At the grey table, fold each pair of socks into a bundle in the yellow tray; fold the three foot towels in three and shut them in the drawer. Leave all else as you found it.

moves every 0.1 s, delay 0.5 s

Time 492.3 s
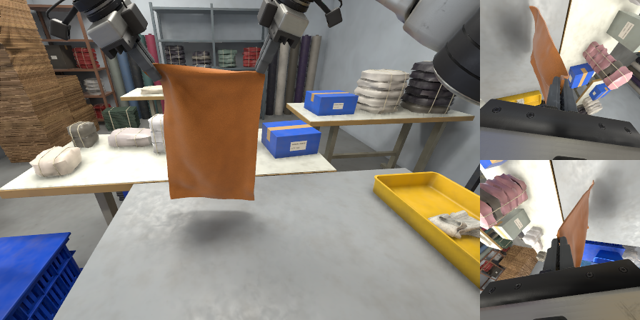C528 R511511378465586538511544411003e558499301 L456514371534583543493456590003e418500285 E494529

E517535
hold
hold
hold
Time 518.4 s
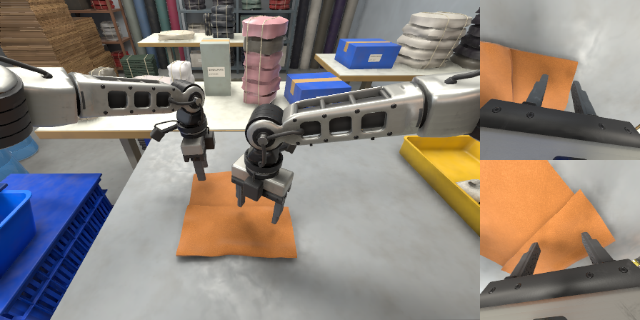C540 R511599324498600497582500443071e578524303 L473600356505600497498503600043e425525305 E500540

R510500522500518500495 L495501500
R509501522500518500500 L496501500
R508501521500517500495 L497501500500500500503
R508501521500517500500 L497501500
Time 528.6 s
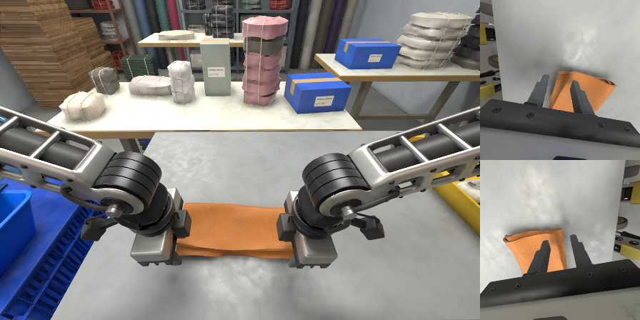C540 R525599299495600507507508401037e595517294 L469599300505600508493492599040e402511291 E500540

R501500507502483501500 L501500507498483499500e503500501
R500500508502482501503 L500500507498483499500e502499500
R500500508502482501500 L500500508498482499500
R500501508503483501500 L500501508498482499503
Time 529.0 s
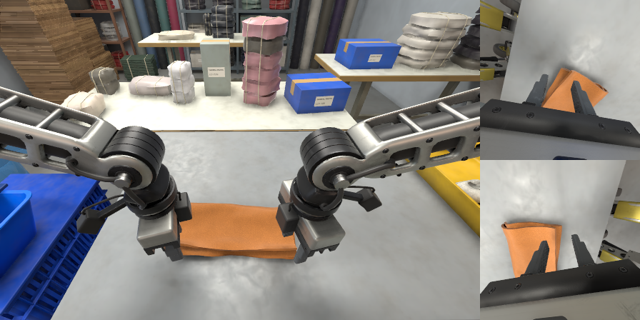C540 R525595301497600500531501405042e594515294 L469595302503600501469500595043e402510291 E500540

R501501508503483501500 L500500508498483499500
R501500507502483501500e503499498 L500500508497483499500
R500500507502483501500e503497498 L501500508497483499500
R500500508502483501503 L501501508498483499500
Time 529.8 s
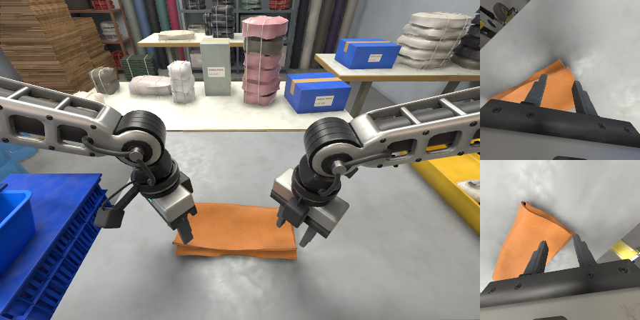C540 R525595307493600504573507432045e596516293 L470594308506600496427507568046e403511291 E500540

R500503506501483503500 L500503506499483498500
R501504505501482503500 L501503506500482498500
R501505505500482502500 L501504507500483498500
R500504506500483502500 L500504507499484498500
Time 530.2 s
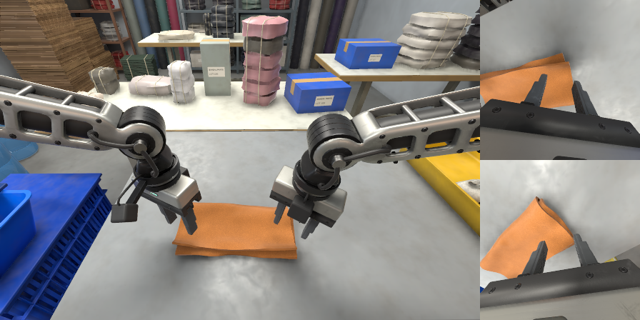C540 R526595311490599504590511457048e598518292 L470595312510599496411511544046e402512291 E500540

R500503505501487502500 L499503505499486498500
R500502503501491501500 L500502503500490498500
R500501501500495500500 L500501502
R500500500500498500500 L500501501500499500500
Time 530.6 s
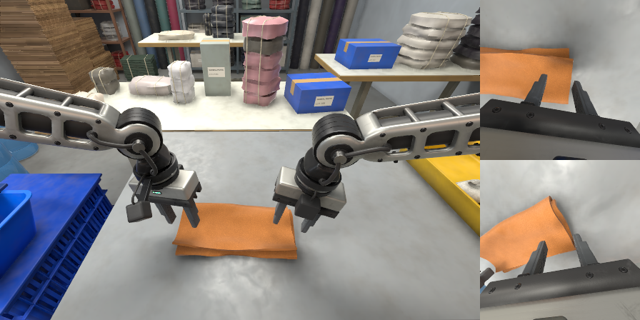C540 R526596313485599502597515479048e599520291 L470596314514599497403514521046e402512291 E500540

R500500500
hold
R500501501 L500501499
R500508501 L500507499
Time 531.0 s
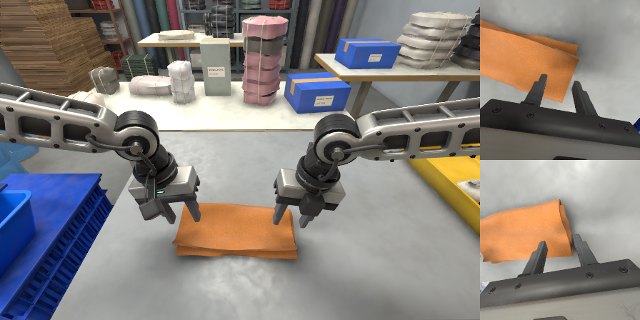C540 R526598315483599500599517500048e600522291 L470598317517599500401517500046e401513290 E500540

R499515501 L500514499
R499517501500501500500 L500517500
R499516501e495504504 L499516499
R500510501 L500510499
R500503501 L500504500
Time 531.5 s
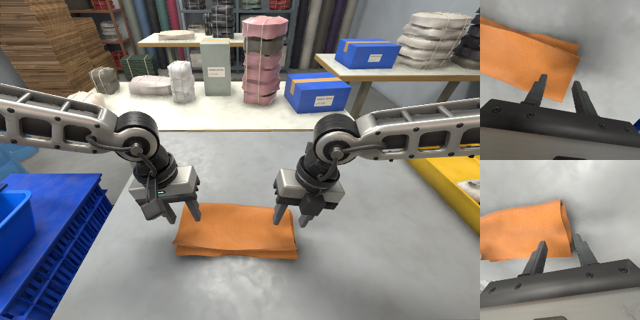C540 R526598315483599500599517501048e600522291 L470598317517599500401517500046e401513290 E500540

L500500501501499501500
hold
L500500500500500500500
hold
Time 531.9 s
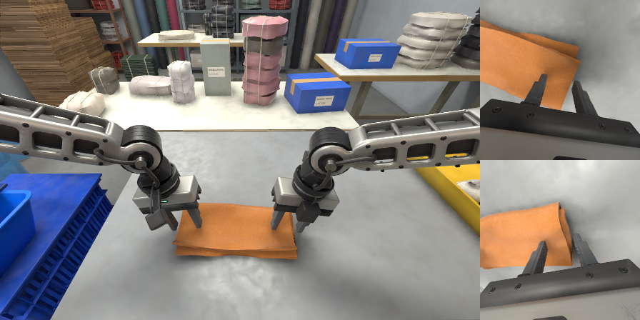C540 R525605316483599500599517500048e598525293 L470605316517599500401517500046e402517292 E500540

hold
hold
R500501500
R500503500 L500502500
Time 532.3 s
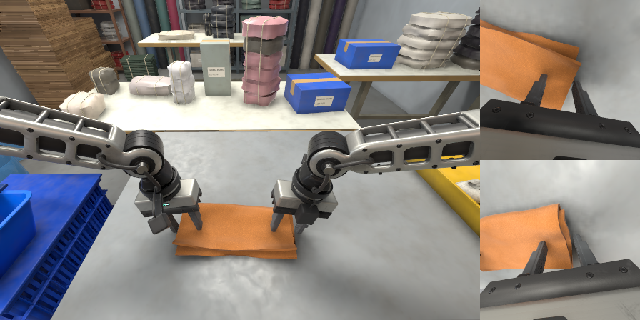C540 R525606316483599500599517500048e598525293 L470606316516599501401516499046e402517292 E500540

R500504500
R499503500500500500492 L501501500500500500490
R497502500 L502500500500500500494
R496501500500500499490 L504500500500500500493
R496500500 L505501500500500500490
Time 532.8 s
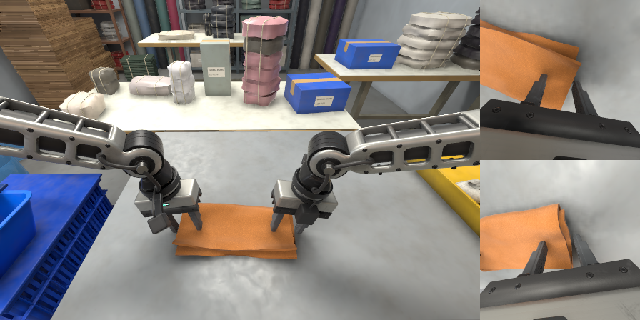C540 R525606316483599500599517500048e598525293 L470606316517599500401517499046e402517292 E500540

R496501499500500500490 L505501500500500500490
R495502499500500500490 L504500500500500500494
R495502499500500500490 L505500500500500500490
R495502500500500500490 L505501500500500500490
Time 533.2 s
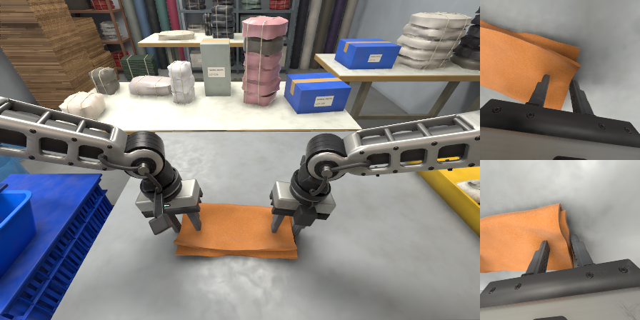C540 R524607316483599500599517500031e597526294 L471606316517599500401517499038e403517293 E500540

R495502500499500500493 L505502500500500500491
R495502499499500500493 L505502500
R495502499500500500495 L504502500500500500493
R496502499500500500495 L504501500500500500493
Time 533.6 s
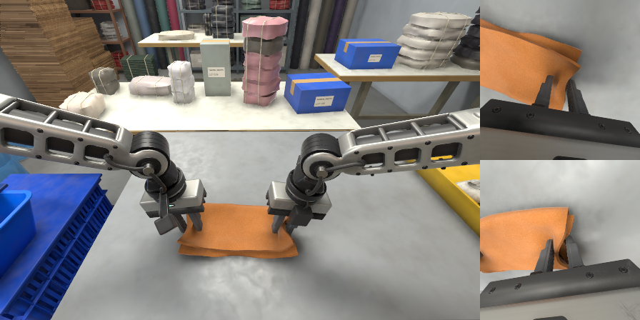C540 R522607316483599501599517500014e596526295 L473606317517599501401517499018e405517294 E500540

R497502500 L503502500500500500494
L501502500500500500494
R499503500 L500502500500500500494
hold
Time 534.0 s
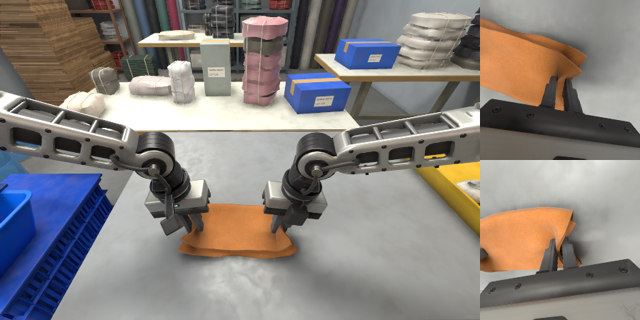C540 R520606316483599500599517500009e594526296 L475606317516599501401516499012e406517295 E500540

hold
R500497499500500499500 L501497500499501500500
R500491499 L501491500499502501500
R499485500499501499500 L500484501500503501500
R499480501500503499500 L500480502500504501500
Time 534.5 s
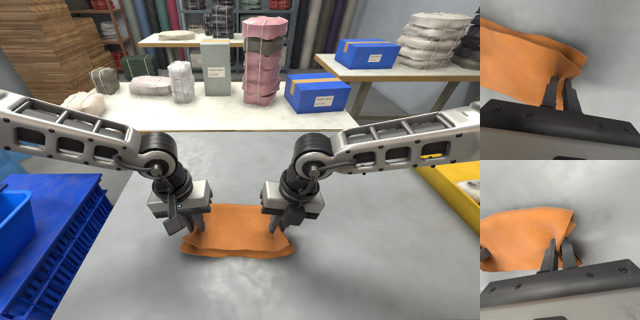C540 R520607316483599500599517500009e593526296 L476607317517599501401517499012e407517296 E500540

R498479500500504499500 L499479505500505501500
R498480499500505499500 L500480507500505500500
R498485499500504500500 L500484507500504500500
R499489500500503500500 L500489505500503500500
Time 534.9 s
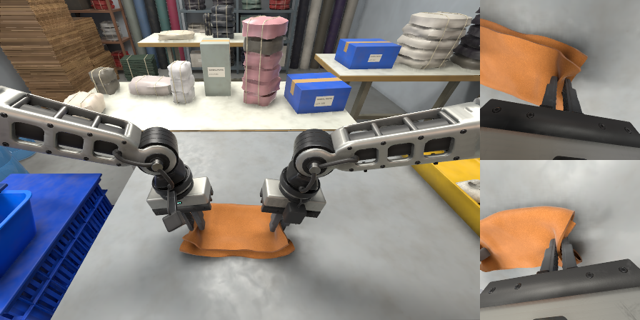C540 R520603316484599500599516499008e593524296 L476603316516599500401516502012e407515295 E500540

R500494500 L500495503
hold
hold
hold
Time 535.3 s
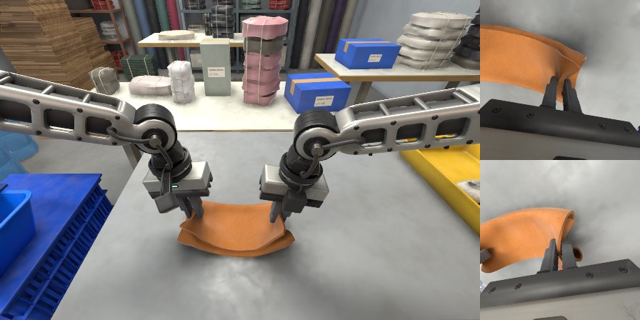C540 R519594316485599501599515493008e594520295 L476594319515599499402515508012e406512294 E500540

R499497499500504500500 L500497505500504500500
R497493498500509500500 L500493510500508500500
R496489498500512500500 L499489514500511500500
R496487498499514500500 L499487517500513500500
R496487498499515500500 L499487519500514500500
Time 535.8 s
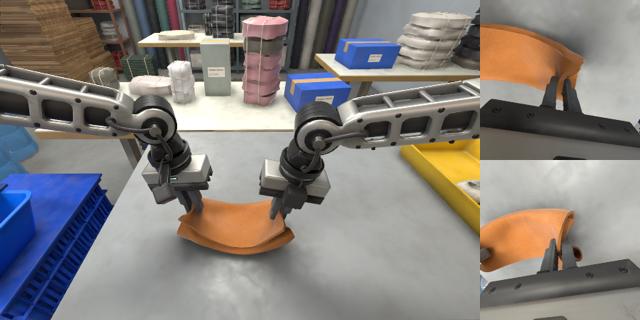C540 R519593315485599501599515492008e594519295 L476593320515599498402515510012e406512293 E500540

R496488498500515500500e495488499 L499489519500514501500
R495490497500515500500 L500490519500514501500
R494492498500515500500 L500492518501514500500
R494494499500515500500 L501494518501515500500
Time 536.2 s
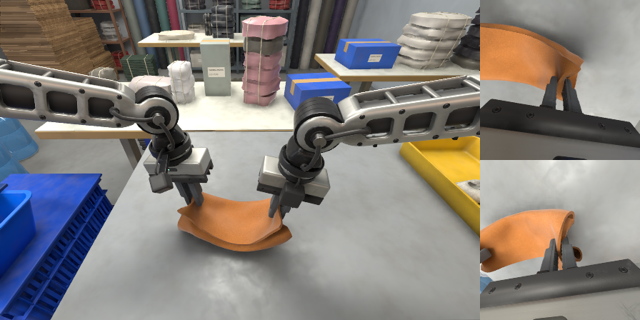C540 R518589315485599503596515478008e593517295 L475589325515599496404515522012e407513294 E500540

R492495499500515500500 L502496518500515500500
R491496499500515500500 L504496518500514500500
R490496500500515500500 L504496518500514500500
R490496500500515500500 L505496517501515500500
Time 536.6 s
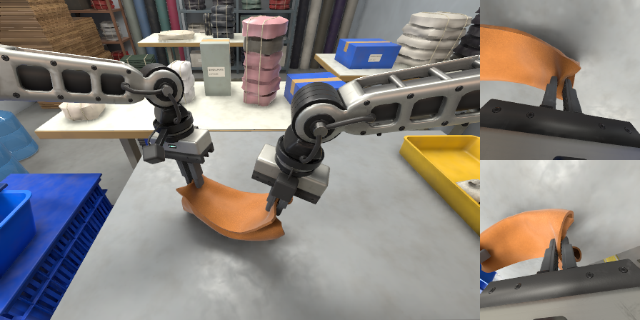C540 R516585314486599506590515460008e592513295 L475585332513599493410515540012e410513296 E500540

R489496499500515500500 L506497517501515500500
R489497499500515500500 L506497516500515500500
R489498500500515500500e484491503 L507497515500515500500
R488498500500515500500e483492503 L507498515500514500500
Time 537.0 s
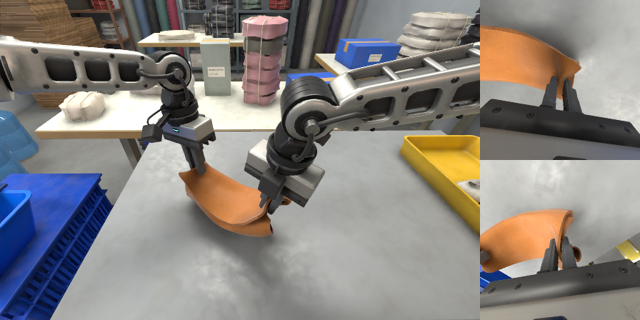C540 R512582313488599509577515438008e587510296 L476582341512599490422515561012e417516300 E500540

R488498500500515500500 L507499514500514500500
R488499501500515500500 L507499512501515500500
R488499502500515500500 L507499511501515501500
R487500503500515500500 L508500511500514501500
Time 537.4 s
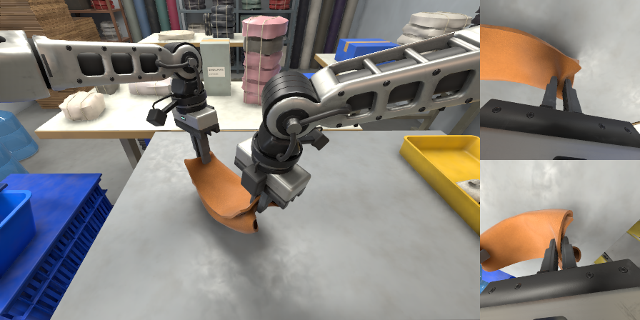C540 R507581313491599512561515422008e580507298 L479580348509599488439515577012e425518303 E500540

R487500504500515500500 L509500511500514500500
R487500504500515500500 L509500510501515500500
R486499505500515501500 L509500510501515500500
R486499505500515501500 L510500510500515500500
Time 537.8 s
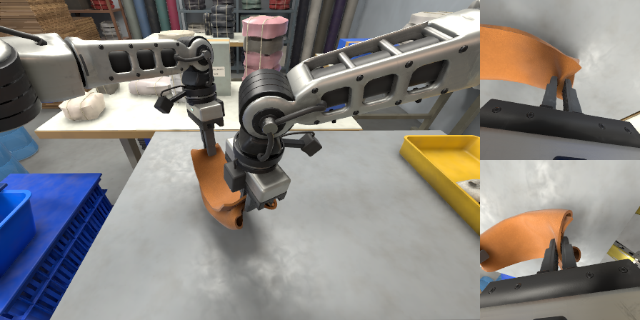C540 R502580313494599513542515411008e573505299 L482580354507599486458515589012e435520306 E500540

R487500505500514500500 L509499510500514500500
R489500504500511500500 L507500508500511500500
R492500503500509500500 L505500505500508500500
hold
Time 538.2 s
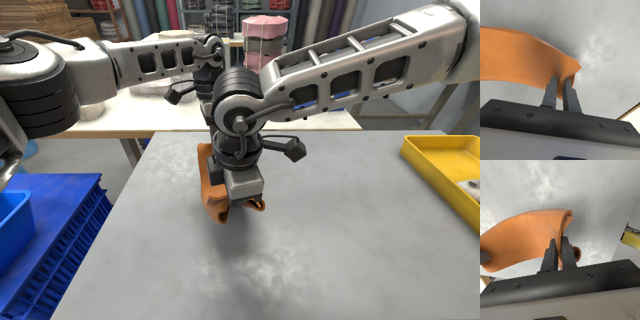C540 R496580315497599514521515403008e565504301 L486580358503599486478515597012e446523307 E500540

L501500501
hold
L500500500500501500500
hold
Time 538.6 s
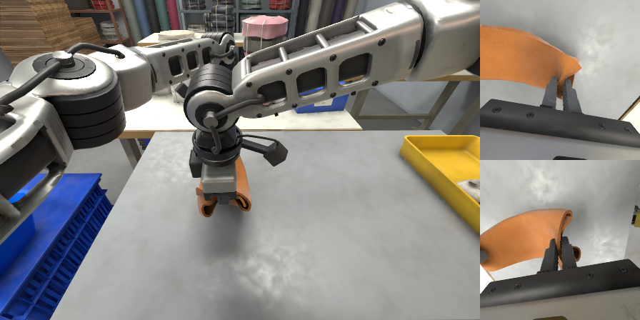C540 R491580317500599514503514401008e559504301 L490580362501599485497515599011e458526306 E500540

hold
hold
hold
B499500500
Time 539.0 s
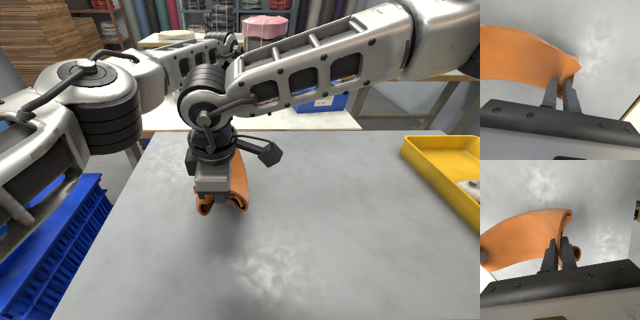C540 R490580317500599514500514401008e559504302 L490580363500599485499515599011e460526305 E500540

B492500500
B480500500
B471500500
B475500500
B488500499
B499500496
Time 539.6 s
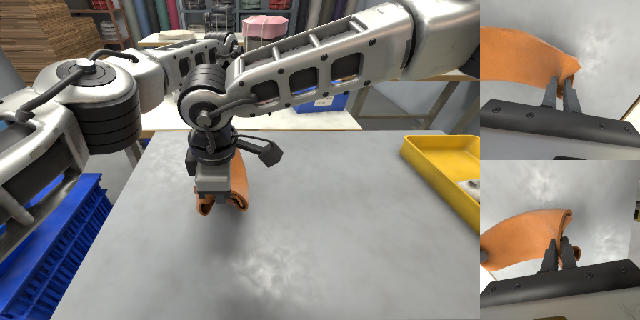C540 R490580317500599514501514401008e559504301 L490580362500599485500515599011e460526305 E500540

B502500490
R500500500500501500500 B501500483
B500500476
L501500500 B500500469
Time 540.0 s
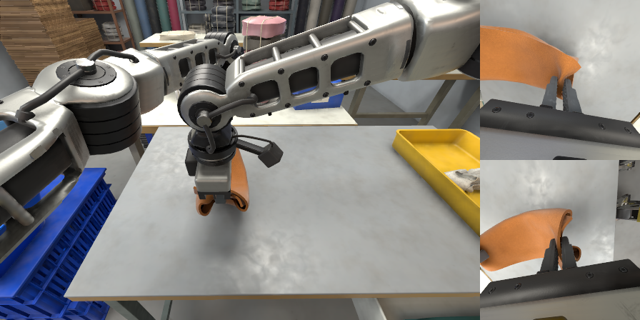C540 R490579317500599515501515401008e559504302 L490579363500599485500515599011e460526306 E500540

B500500463
L501500500 B500500457
L501500500 B500500451
R501500500 B500500446
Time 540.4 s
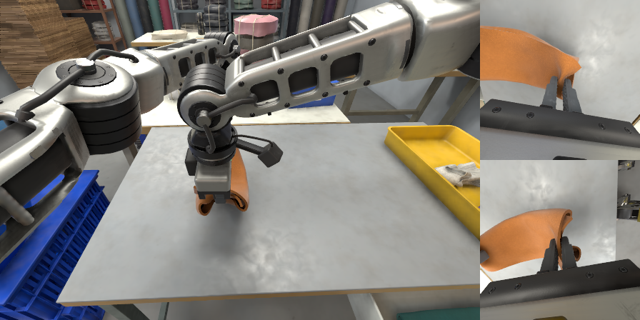C540 R490580317500599515500515401008e559504302 L490580363500599485500515599011e460526305 E500540

L501500500 B500500441
B500500436
B500500431
B500500428
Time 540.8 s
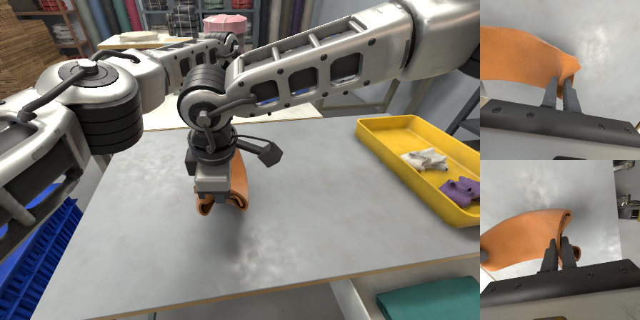C540 R490580317500599515500515401008e559504301 L490580363500599485500515599011e460526305 E500540

B500500425
L501500500500500500495 B500500422
L501500500500500500495 B500500420
B500500418
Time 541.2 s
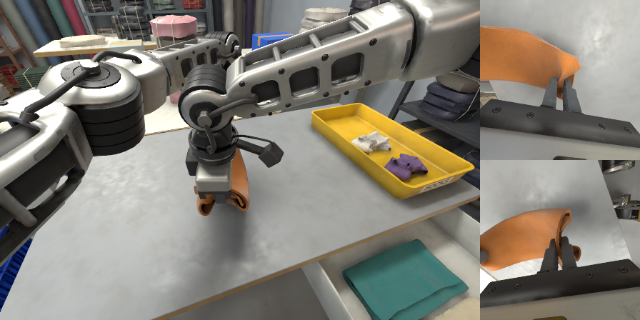C540 R490580317500599515500515401008e559504301 L490580362500599485500515599009e461526305 E500540

B500500417
B500500416
B500500417
B500500418
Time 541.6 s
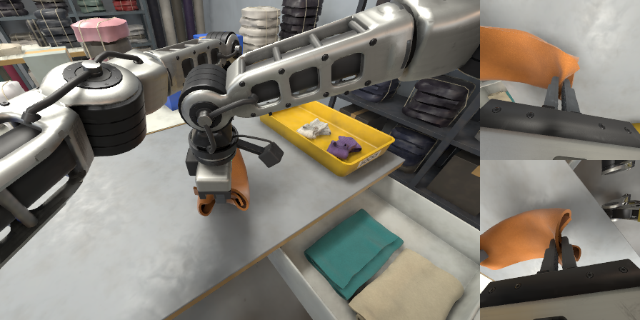C540 R490580317500599515500515401008e559504301 L491580362500599485500515599007e461527305 E500540

B500500419
B500500420
B500500422
B500500426
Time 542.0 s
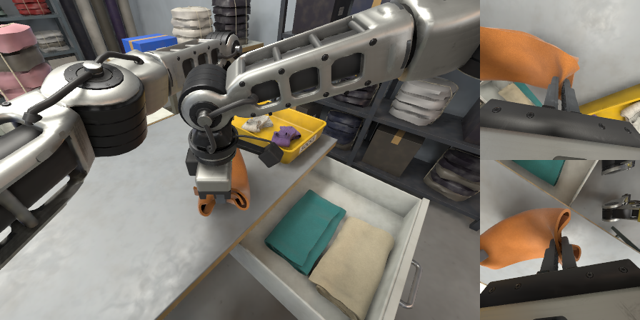C540 R490580317500599515500515401008e559504301 L491580362500599485500515599007e461527305 E500540

B500500430
B500500433
B500500437
B500500442
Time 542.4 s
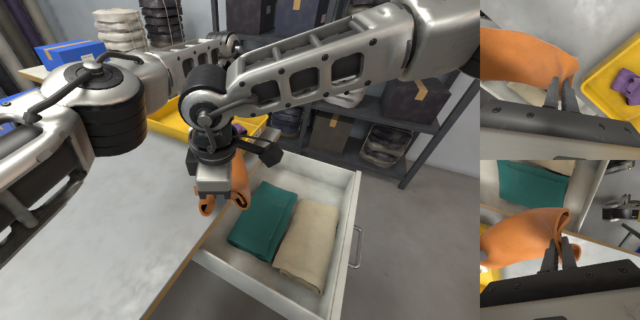C540 R490580317500599515500515401008e559504301 L491580362500599485500515599005e461527305 E500540

L499499500 B500500447
B500500453
B500500459
B500500465
